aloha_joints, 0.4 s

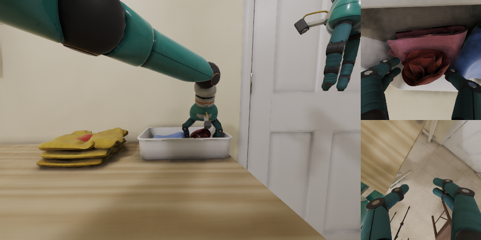R joints 100 84 -41 103 104 -107 97, 492 -295 997, 5 10 -99, 65 -76 -4, 49, tips 0 -34 145, 12 33 147, -12 33 147. L joints 122 10 -92 31 80 -60 -37, 745 -77 831, 53 -2 -85, 2 100 -1, 85, tips 0 51 146, 12 -50 147, -12 -50 147. Torso joints 366. Base. Head 0 6. Camera 185 0 951, 99 0 -10, 0 -100 0
[2.127, 0.182, -1.597, 0.549, 1.393, -1.050, -0.644, 0.67, 0.000, 0.051, 0.146, 0.012, -0.050, 0.147, -0.012, -0.050, 0.147, 1.738, 1.467, -0.717, 1.802, 1.822, -1.860, 1.698, 0.39, 0.000, -0.034, 0.145, 0.012, 0.033, 0.147, -0.012, 0.033, 0.147, 0.366, 0.000, 0.000, 0.000, 0.002, 0.101]

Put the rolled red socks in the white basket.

[2.142, 0.191, -1.588, 0.558, 1.396, -1.066, -0.647, 0.75, 0.000, 0.057, 0.146, 0.012, -0.056, 0.147, -0.012, -0.056, 0.147, 1.738, 1.467, -0.717, 1.802, 1.822, -1.860, 1.699, 0.39, 0.000, -0.034, 0.145, 0.012, 0.033, 0.147, -0.012, 0.033, 0.147, 0.366, 0.000, 0.000, 0.000, 0.001, 0.101]
